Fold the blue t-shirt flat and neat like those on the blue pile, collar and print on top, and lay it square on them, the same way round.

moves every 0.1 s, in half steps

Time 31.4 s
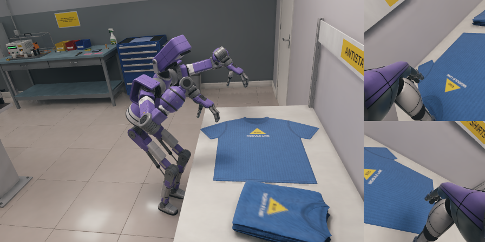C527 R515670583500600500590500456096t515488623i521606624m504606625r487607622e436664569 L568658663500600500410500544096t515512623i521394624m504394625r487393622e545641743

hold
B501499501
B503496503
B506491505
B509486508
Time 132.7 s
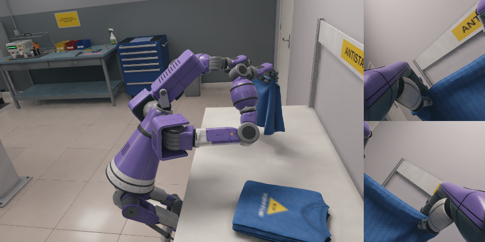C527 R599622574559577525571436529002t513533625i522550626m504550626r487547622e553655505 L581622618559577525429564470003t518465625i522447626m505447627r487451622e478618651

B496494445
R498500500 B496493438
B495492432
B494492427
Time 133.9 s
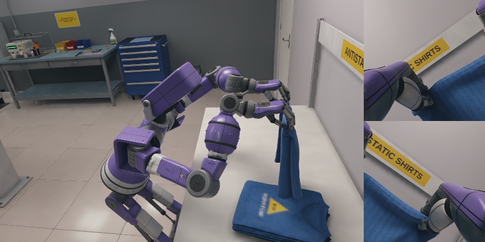C527 R579622458562576484574436480002t512532625i522550625m504550626r487547622e501655431 L591622504562577484426564519002t520465625i522447626m505448627r487452622e531618593

B496494449
B497495457
B498496467
B498497476
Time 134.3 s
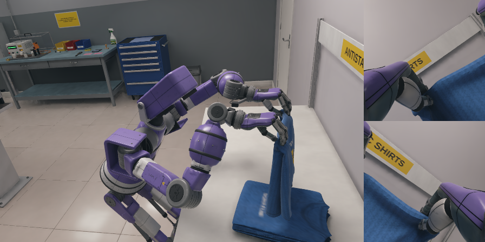C527 R567622439560577476571436472002t511532625i522550625m504550626r487547622e485655421 L585622483560577476429564528002t520465625i522447626m505448627r487452622e536618577

B499499487
hold
hold
hold
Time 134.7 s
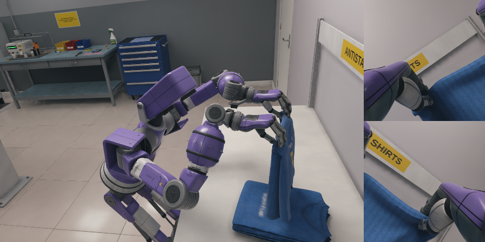C527 R566622437559577475571436471002t511532625i522550625m504550626r487547622e482655420 L584622481559577475429564529002t520465625i522447626m505448627r487452622e537618574

hold
hold
hold
hold
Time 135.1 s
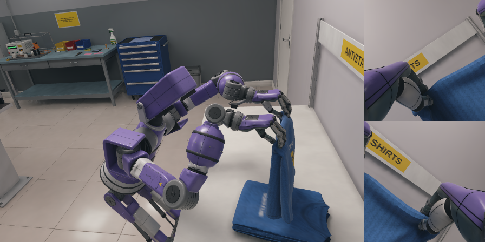C527 R566622437559577475571436471002t511532625i522550625m504550626r487547622e482655420 L584622481559577475429564529002t520465625i522447626m505448627r487452622e537618574

hold
hold
hold
hold
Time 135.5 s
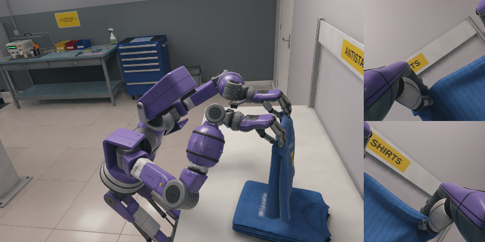C527 R566622437559577475571436471002t511532625i522550625m504550626r487547622e482655420 L584622481559577475429564529002t520465625i522447626m505448627r487452622e537618574

hold
hold
hold
hold
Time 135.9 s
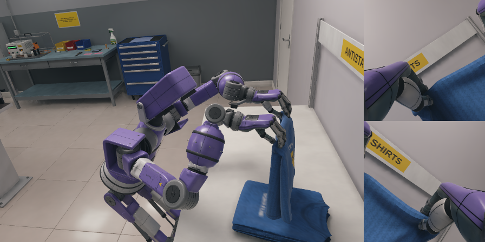C527 R566622437559577475571436471002t511532625i522550625m504550626r487547622e482655420 L584622481559577475429564529002t520465625i522447626m505448627r487452622e537618574

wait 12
Li496530484
hold
hold
hold
hold
hold
hold
hold
R505500497 L506500498
R513500494 L511500495
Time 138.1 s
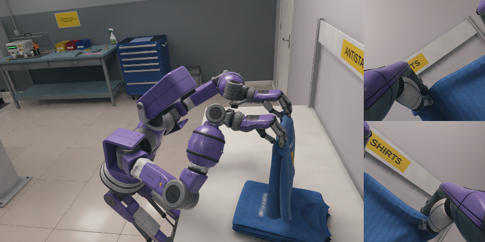C527 R567622436559577475571436470002t511533625i522550625m504550626r487547622e482655420 L585622480559577475429564529002t520465625i521447626m505448627r487452622e537618574

R517502493 L516500491
R517500493499500498500 L519500492499500498500
R520500491 L520500491
R520500491499500498500 L522500490501500497500
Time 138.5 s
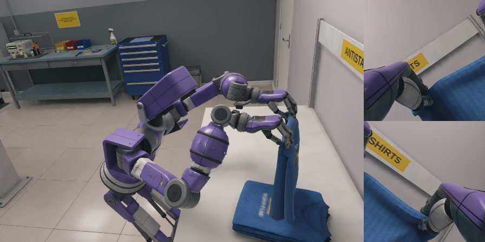C527 R571622435560576475570435471002t511533625i522550625m504550626r487547622e483655421 L589622478560576475430565529002t520465625i521447626m505448627r487452622e538619572

R522500490 L524500489
R525500488499500496500 L525502488499502498500
R527502486 L528502488498502497500
R530504487499502498500 L530502487498500497500
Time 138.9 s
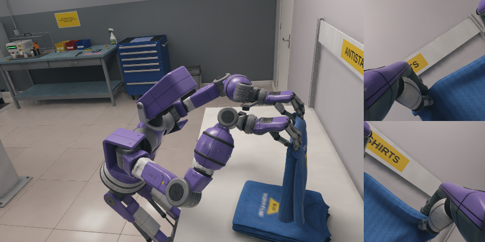C527 R577623432561575475569434471002t511533625i522550625m504550626r487547622e484656422 L595623476561575474431566529002t520465625i521447626m505448627r487452622e539620569

R530502487498502497500 L530502487498500497500e500498483
R531502486 L531502486e500500483
R533502485499500496500 L534502486499500496500
R534502486499500496500 L536504485499500496500
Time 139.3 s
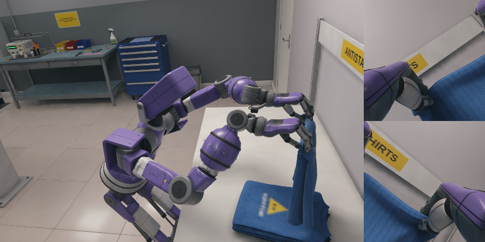C527 R584623428562574474568432471002t511533625i522550625m504550626r487547622e487655424 L603623472563573474432568529002t520465625i521447626m505448627r487452622e539621565

R536506485498500497500 L536504485498500497500
R536504482498500497500 L536504482498500497500
R536504482499500496500 L538504484498500494500
R539506483498500494500 L539506483
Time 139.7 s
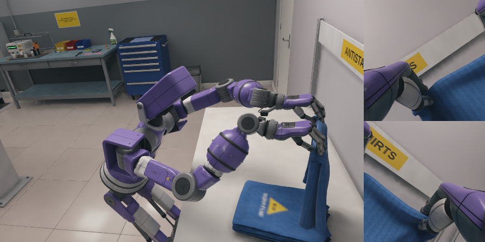C527 R593624425564572473566430472002t511533625i522550625m504550626r487547622e489654427 L612625469565571473434570528002t520464625i521447626m505448627r487452622e540624559

R539508483498500494500 L541506482497500495500
R541508482498500494500 L541508482495502493500e500508471
R544510480495502493500 L542510481497502492500
R544512482497502492500 L545510481497500492500
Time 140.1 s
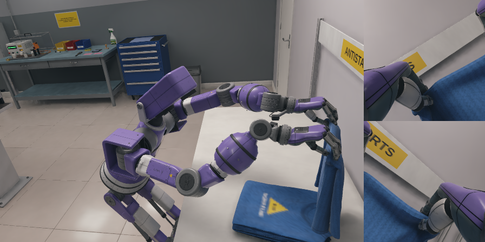C527 R603626421567569471563427473002t511533625i522550625m504550626r487547622e492653431 L621626464567568471437573527002t520464625i521447626m505448627r487452622e540626552

R544516482497500492500 L545516481497500492500
R544518482497500492500 L542518481497500492500
R539520483498500494500 L536520482
R534524486497500495500 L533524485498500497500
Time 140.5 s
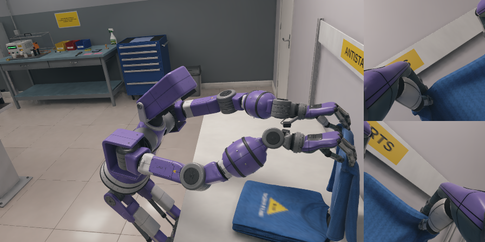C527 R612631417570565471560424474002t511533625i522550625m504550626r487547622e496652436 L630631460570565470440576526002t520464625i521447626m505448627r487452622e539631542

R528528488498500497500 L528530488498500497500
R522534490 L523534491
R513542494 L515542494
R505548497 L505546497
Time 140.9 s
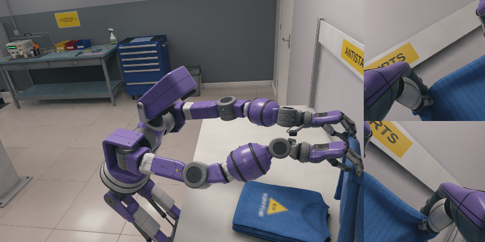C527 R616639415570564470559424475002t511533625i522550625m504550626r487547622e498653439 L635639459570564470441576525002t520464625i521447627m505448627r487452622e537637536

R498544501e492528488 L497544499
R491538504 L493538505
R478528507501500502500 L481528511501500502500e514500539
R469520514503500505500 L466520514503500505500e517494546
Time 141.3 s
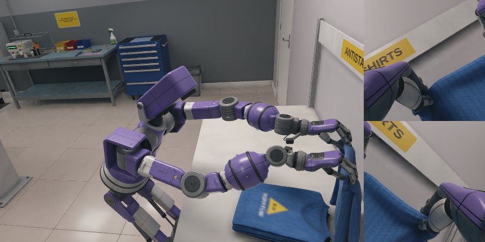C527 R613647416570565470560424474002t511533625i522550625m504550626r487547622e495660436 L632647460570565470440576526002t520464625i521447627m505448627r487452622e540640541

R462514516503500505500 L462514519502500506500e515494550
R464514515501500504500 L465514516501500504500e510496544
R469516514501500504500 L469516514502500503500e507500539
R470518513503500505500 L470516513503500505500
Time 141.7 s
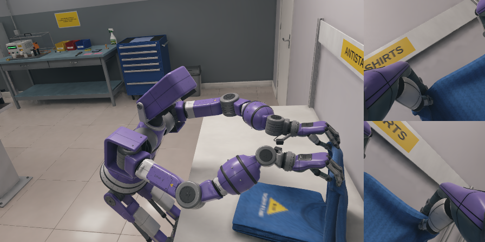C527 R605650420567568471563427473002t511533625i522550625m504550626r487547622e490667431 L624650463568568471438574527002t520464625i521447627m505448627r487452622e542640551

R472512512502500503500 L472512512
R473512511501500504500 L473512511501500504500
R477514509 L476512511
R478512510502500503500 L477512509502500503500
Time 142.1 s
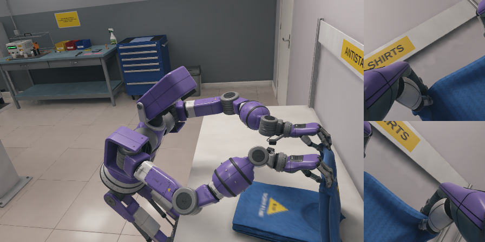C527 R599653422566570472564428473002t511533625i522550625m504550626r487547622e486671428 L618653466566570472436572527002t520464625i521447626m505448627r487452622e543640557

R480510509 L480512509502500503500
R478508507501500502500 L480510509
R481510508 L481508508501500502500
R484510509501500502500 L485508506
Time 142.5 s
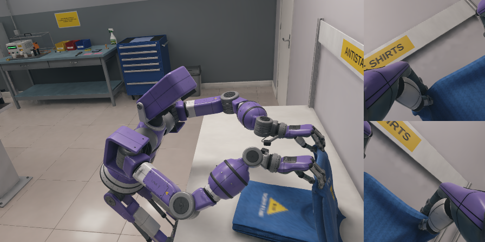C527 R595656424565571473565430472002t511533625i522550625m504550626r487547622e484674426 L613655468565571472435571528002t520464625i521447626m505448627r487452622e544641560

R486506505 L487508506501500502500
R489506505501500502500 L489506505
R493504505 L492504503501500502500
hold
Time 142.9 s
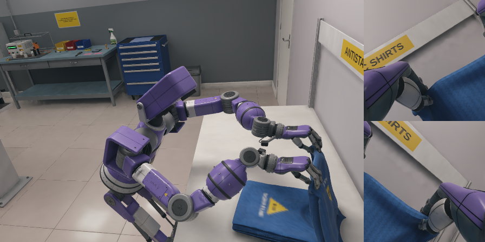C527 R593657425564572473566430472002t511533625i522550625m504550626r487547622e482676425 L611657469564572473434570528002t520464625i521447626m505448627r487452622e544641562

hold
hold
hold
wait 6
R494504502499500503500 L494502502
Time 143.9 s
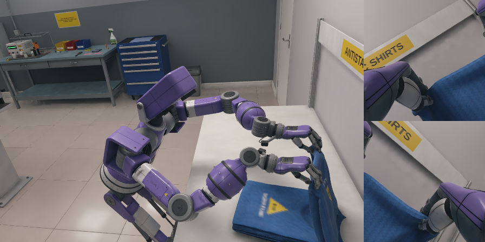C527 R593657425564572473566431472002t511533625i522550625m504550626r487547622e482676425 L611657469564572473434570528002t520464625i521447626m505448627r487452622e544641562

R488508503 L489506505
R485510506 L486510507499500503500e499494513
R483510507 L481512508
R478514507501500502500 L480514509
